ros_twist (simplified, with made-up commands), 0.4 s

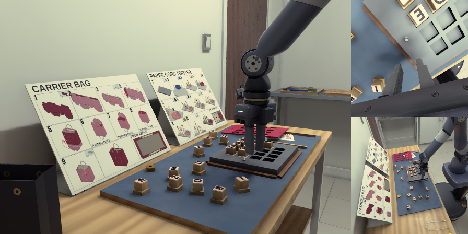R 410 15 87, -1 -1 -100, -38 -93 1, 28. Base. Camera 154 784 337, 54 -82 -20, -84 -55 -1

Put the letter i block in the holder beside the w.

twist: {linear: {x: -0.021, y: 0.236, z: -0.020}, angular: {x: -0.02, y: -0.01, z: -0.51}}
gripper: {position: 0.028}
cmd_vel: {linear: {x: 0.000, y: 0.000}, angular: {z: 0.000}}
